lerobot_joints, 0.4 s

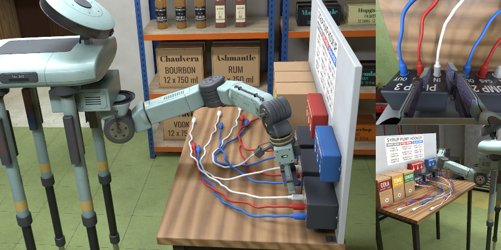R joints -9 107 87 74 -95 -92 -62, 792 -302 100, 21 -2 -98, 6 100 -1, 36. Torso joints 608. Base. Camera 581 -1541 889, -6 90 -42, 100 5 -5
{"j1.pos": -8.6, "j2.pos": 107.1, "j3.pos": 86.9, "j4.pos": 74.1, "j5.pos": -95.2, "j6.pos": -91.6, "j7.pos": -62.5, "grip.pos": 30, "t1.pos": 608.0, "forward.pos": 0.0, "left.pos": 0.0, "turn_left.pos": 0.0}

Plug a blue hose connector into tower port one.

{"j1.pos": -20.2, "j2.pos": 110.4, "j3.pos": 84.0, "j4.pos": 86.5, "j5.pos": -98.4, "j6.pos": -93.6, "j7.pos": -74.4, "grip.pos": 46, "t1.pos": 607.7, "forward.pos": 0.0, "left.pos": 0.0, "turn_left.pos": 0.0}
